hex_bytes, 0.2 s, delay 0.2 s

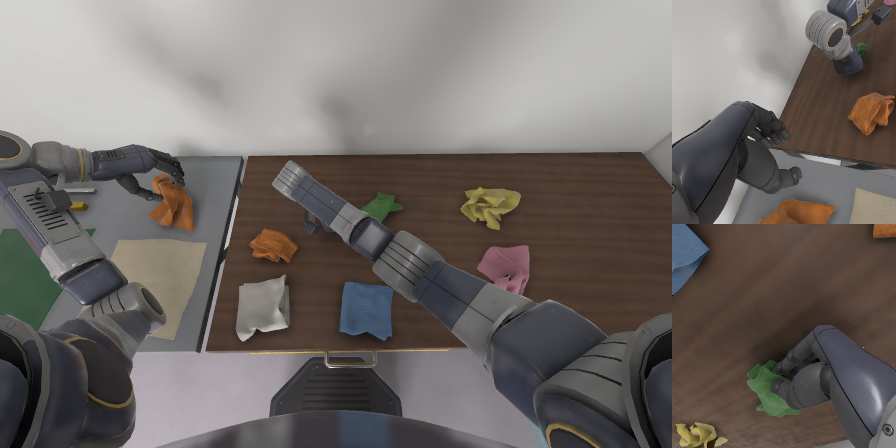R 62 631 409, 92 35 16, -34 94 -6, 2, tips 16 33 124, 21 49 125, 5 51 127, -13 47 121, -28 49 109. L -370 469 391, 19 97 15, -75 25 -61, 40, tips 15 -19 125, 21 -74 126, 4 -75 125, -12 -75 122, -28 -77 109. Base. Head 0 57. Camera 1471, 0 84 54, 100 0 0

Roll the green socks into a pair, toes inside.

8028297D57A28077F1FFF800800800800800800800800800800800800800800800800800800800800800971800800800800800800800800800800800800800800800800800800800800
